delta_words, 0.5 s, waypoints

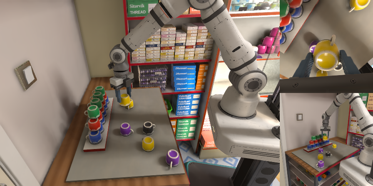R -95 446 683, 1 100 0, 70 -1 72, 55. Base. Camera 1441, -2 53 85, 100 4 0

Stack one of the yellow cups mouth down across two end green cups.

R left 91 up 41 near 19 ccw 44 close 11 B500500500
